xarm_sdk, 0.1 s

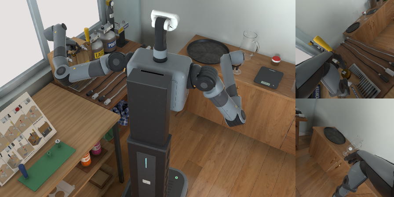R 512 -324 212, 0 0 -100, 100 0 0, 96, tips 17 -13 122, 29 106 123, 6 107 125, -18 107 121. L 306 658 274, -1 -1 -100, -92 40 1, 16, tips 14 -23 107, 26 -67 107, 6 -45 63, -14 -43 57. Base. Camera -1063 -322 1395, 69 24 -68, 32 -95 -1
right.set_servo_cartesian([511.5, -323.8, 212.4, -180.0, 0.0, 90.0])
right.set_gripper_position(850)
right.move_thumb(16.8, -12.7, 121.9)
right.move_index(29.1, 106.0, 123.5)
right.move_middle(5.6, 107.0, 124.6)
right.move_ring(-18.0, 106.8, 121.1)
left.set_servo_cartesian([306.1, 657.8, 274.0, 179.6, -0.7, -113.7])
left.set_gripper_position(146)
left.move_thumb(14.1, -23.1, 107.2)
left.move_index(25.8, -66.9, 107.4)
left.move_middle(5.6, -45.2, 63.2)
left.move_ring(-13.6, -42.9, 56.8)
base.move(0.0, 0.0, 0.0)

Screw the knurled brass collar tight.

right.set_servo_cartesian([511.6, -324.5, 211.7, -180.0, 0.0, 90.0])
left.set_servo_cartesian([304.2, 658.9, 277.9, 179.9, -0.3, -91.2])
left.set_gripper_position(152)
left.move_thumb(16.1, -23.1, 107.2)
left.move_index(25.8, -68.9, 108.4)
left.move_middle(5.6, -44.2, 68.2)
left.move_ring(-13.6, -41.9, 61.8)
